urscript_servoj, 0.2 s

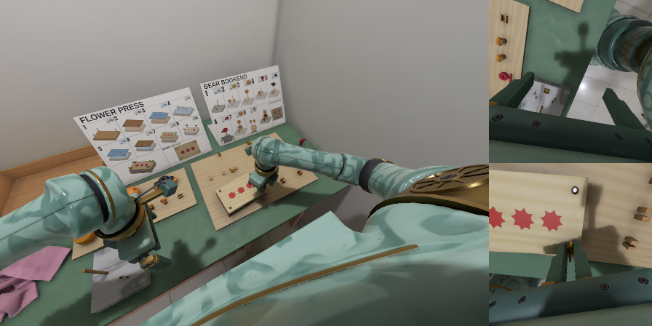R joints 27 45 -46 118 89 -121 -108, 351 -235 893, 1 -1 -100, 37 -93 1, 12. L joints 65 32 -74 136 124 -136 65, 286 102 1032, 0 0 -100, -100 -10 0, 110. Torso joints 410. Base. Camera 110 -35 1440, 54 -28 -79, -46 -89 0
servoj([0.4757, 0.7896, -0.8088, 2.0644, 1.5464, -2.1069, -1.8872]) # right
rq_move(226) # right
servoj([1.1410, 0.5526, -1.2842, 2.3650, 2.1646, -2.3802, 1.1280]) # left
rq_move(0) # left
set_torso([0.410])
set_base([0.000, 0.000, 0.0000])

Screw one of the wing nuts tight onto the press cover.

servoj([0.4756, 0.7896, -0.8092, 2.0653, 1.5487, -2.1076, -1.4723]) # right
rq_move(240) # right
servoj([1.1392, 0.5530, -1.2843, 2.3656, 2.1630, -2.3802, 1.1275]) # left
set_base([0.000, 0.000, -0.0001])
